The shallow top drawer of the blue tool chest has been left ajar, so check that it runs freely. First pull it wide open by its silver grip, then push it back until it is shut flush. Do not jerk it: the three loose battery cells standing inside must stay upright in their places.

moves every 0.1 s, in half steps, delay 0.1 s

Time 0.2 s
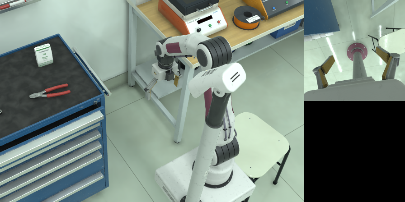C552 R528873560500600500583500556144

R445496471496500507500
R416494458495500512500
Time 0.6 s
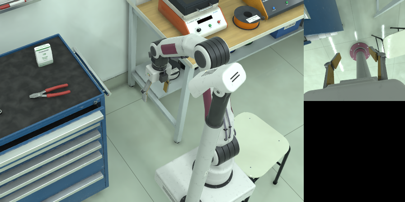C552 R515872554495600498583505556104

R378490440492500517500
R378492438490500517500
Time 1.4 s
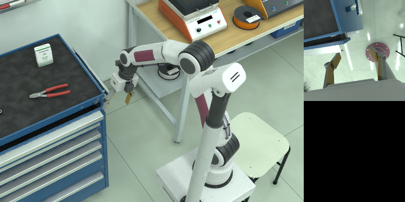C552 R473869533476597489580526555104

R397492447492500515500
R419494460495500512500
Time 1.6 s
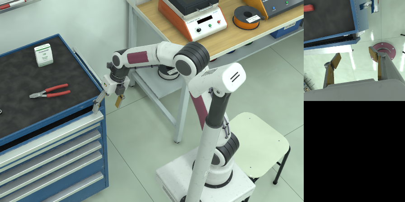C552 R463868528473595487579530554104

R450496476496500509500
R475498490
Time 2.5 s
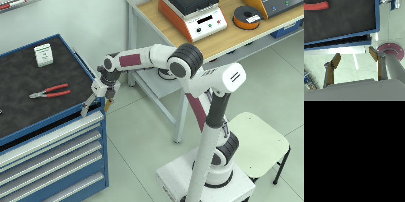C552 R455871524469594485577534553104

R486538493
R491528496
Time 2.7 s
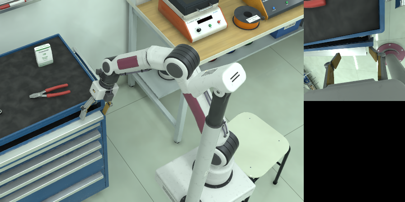C552 R453875524469594485577534553104

R495514497
hold
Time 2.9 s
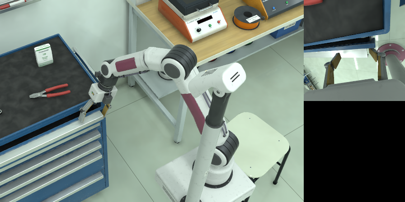C552 R453877523469594485577534554104

hold
R500500500500500500476
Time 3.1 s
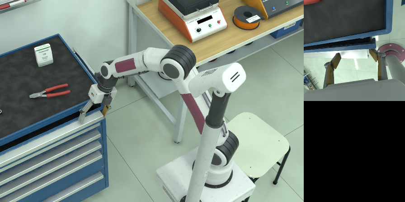C552 R453877523469594485577534554104

hold
hold
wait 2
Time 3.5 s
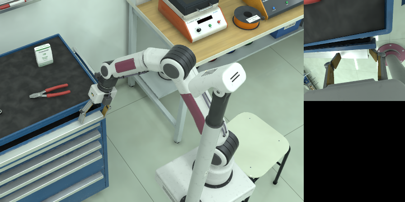C552 R453877523469594485577534554101

hold
hold
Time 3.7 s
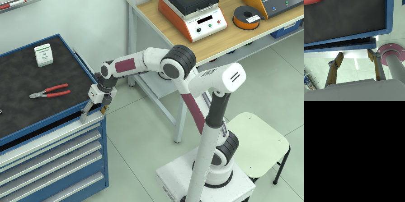C552 R453877523468593484577535553082

hold
hold
hold
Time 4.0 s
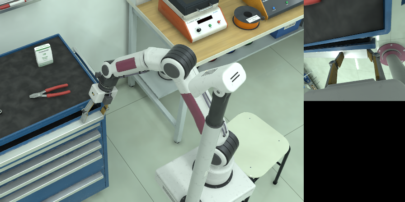C552 R453877523468593484577535553082

R504502491
R509502481
R523502461
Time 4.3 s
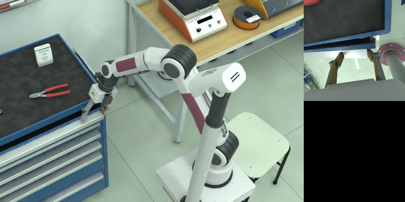C552 R453877523468593484577535553082

R536504443499498496500
R551504420498498494500
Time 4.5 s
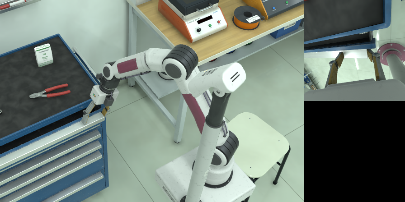C552 R456877519468593484577536553082

R560504407497498495500
R567504397497498495500
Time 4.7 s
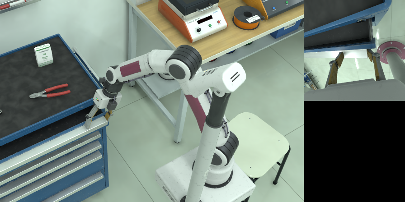C552 R461877512469593483577535553082

R569504394497498495500
R570504392496498493500
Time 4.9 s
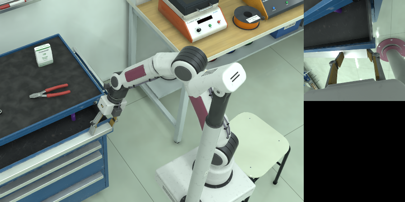C552 R466877504469594483578535552082

R570504392496498493500
R568504392494498493500
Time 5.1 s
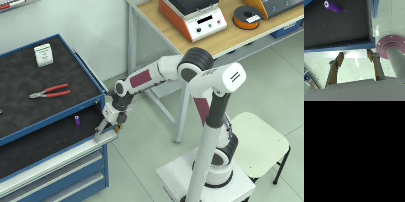C552 R472877495470594481578535552082

R569504394
R569502394496500493500
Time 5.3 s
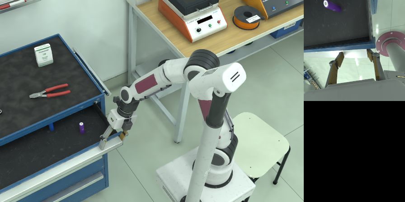C552 R478877486471594480578535552082

R569502394496500493500
R569502394494500493500
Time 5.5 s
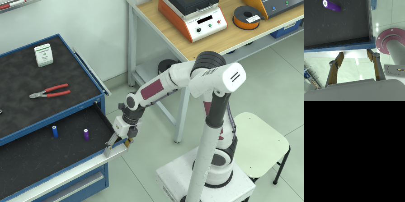C552 R484877477472594479578535551082

R565502397494498493500
R559502405
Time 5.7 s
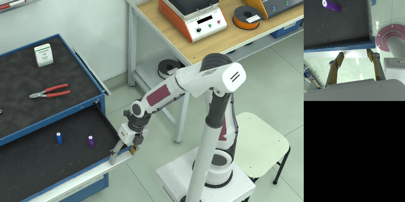C552 R490877469472593478579536550082

R551502420496498493500
R536502441
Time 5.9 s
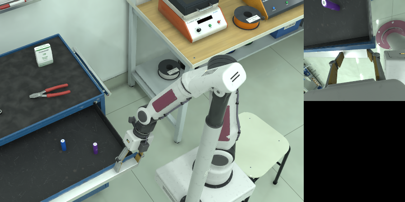C552 R494877462472593477579536551082

R524502458
R510502477498500494500
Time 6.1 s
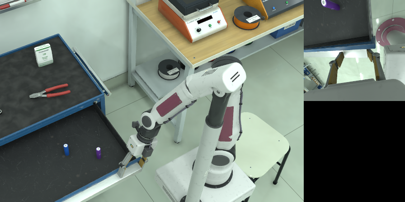C552 R497877458473593476579536550082

hold
R498502494
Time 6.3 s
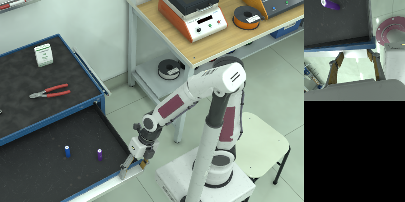C552 R498877457473593476579536550082

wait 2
R493502504
R485502514
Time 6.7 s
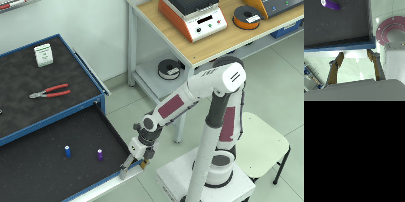C552 R498877457473593476579536550082

R470502535503500497500
R455504556
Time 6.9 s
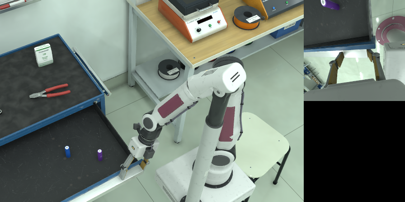C552 R497877458474593475579536550082

R442504576506502500500
R431504589507502502500
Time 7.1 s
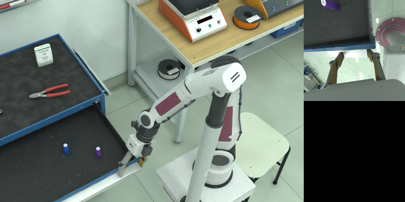C552 R494877463474593476578535551082

R425504599509502502500
R424504601509502504500
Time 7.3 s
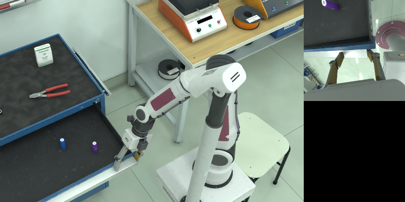C552 R489877470473594478578535551082

R424504601509502504500
R424504601507502504500
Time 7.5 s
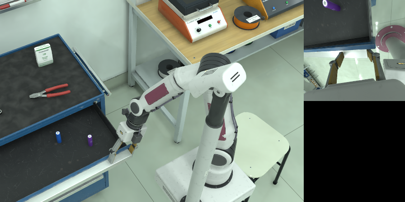C552 R483877479472594480578534552081

R424504603507502504500
R422504604510500506500
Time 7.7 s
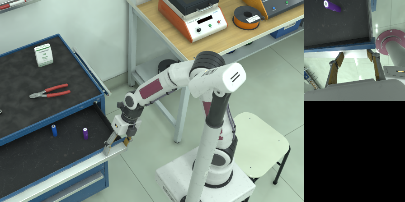C552 R477877488471594481578535553081

R422502604510500506500
R424502603510500506500
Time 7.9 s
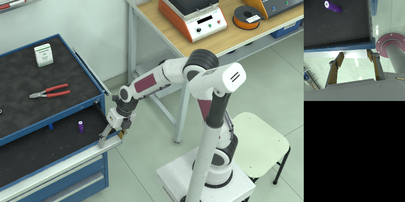C552 R471877497469594483577535553082

R424502603509502504500
R424502601511502503500
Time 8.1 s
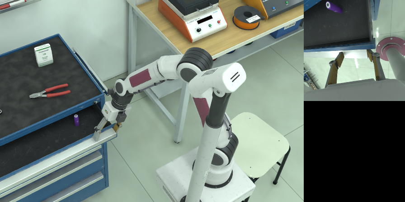C552 R465877505468593484576536554081

R427502598511502503500
R431502595511500503500
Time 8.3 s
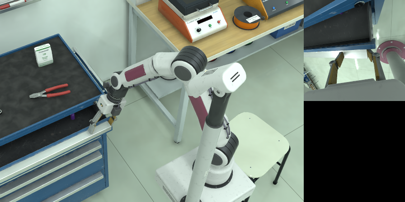C552 R459877514467593486576536554082

R439502581511500503500
R449502565
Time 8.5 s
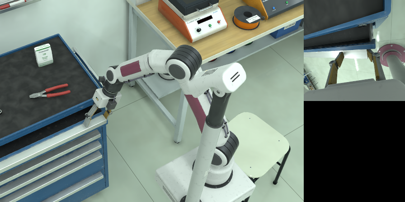C552 R454877522465593487576536555082

R464502545
R473502532508500500500
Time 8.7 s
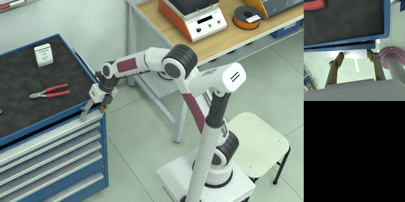C552 R450877527465593488576536555082

R480502524508500500500
R485502514508500500500
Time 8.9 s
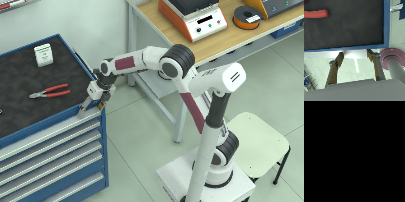C552 R448877531464593489576536555082

R491502506
hold
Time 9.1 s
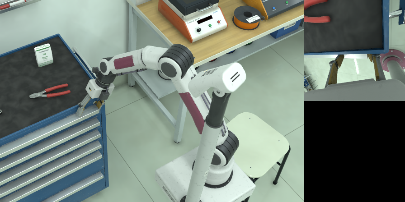C552 R447877532463593490576536555082

hold
R494502502506498498540
R494502502506498498540
R494502502506498498540
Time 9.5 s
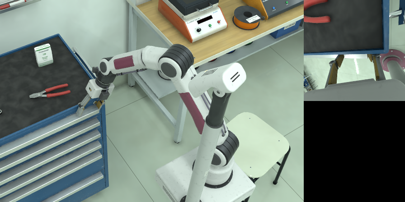C552 R447877532463593490576536555082

R494502502506498498540
R497502503506498498540
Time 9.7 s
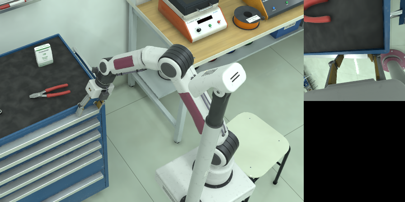C552 R447877531464593491576535555105

R499500504504500499538
hold
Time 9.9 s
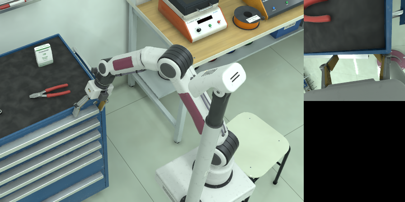C552 R447877532464593491576535555121

hold
R499498504
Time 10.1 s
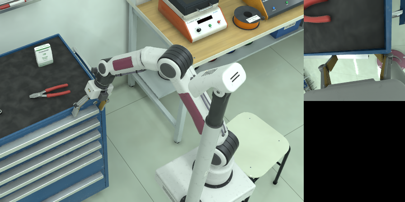C552 R447877532464593492576534555144

hold
R501496502
R504486501
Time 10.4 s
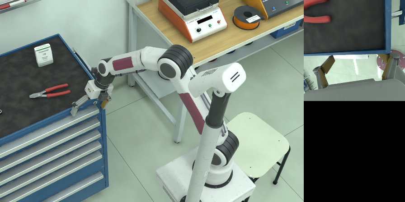C552 R447877532464593492576534555144

R514472496
R533454483
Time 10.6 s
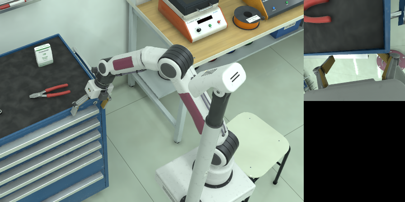C552 R447875532464593492576534556144

R549442468
R561442450
